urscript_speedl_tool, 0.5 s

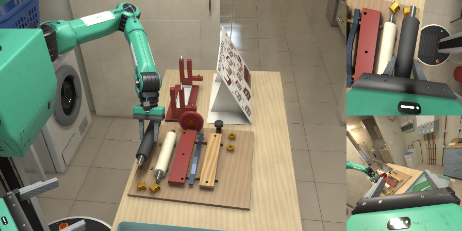R -243 538 459, 78 16 60, 59 11 -80, 110. L -150 885 1060, -8 92 -38, -98 0 20, 44. Base. Camera 984, -4 60 80, 100 7 0

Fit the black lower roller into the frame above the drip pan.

speedl(in_tool([0.000, -0.001, 0.000, 0.00, 0.00, 0.00]), a=5) # right
rq_move(0) # right
speedl(in_tool([-0.101, 0.028, -0.204, 0.01, 0.00, -0.02]), a=5) # left
rq_move(180) # left
set_base([0.000, 0.000, 0.000])
